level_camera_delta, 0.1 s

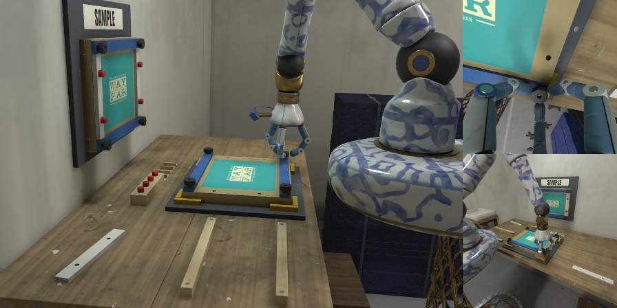R 155 333 1195, 0 100 1, 36 -1 93, 29, tips 0 -23 132, 20 11 133, -20 11 133. Base. Camera 384, 1 27 96, 100 -3 0

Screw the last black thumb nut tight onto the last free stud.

R500499500499445500499t500500500i500500500m500499500 B500500500
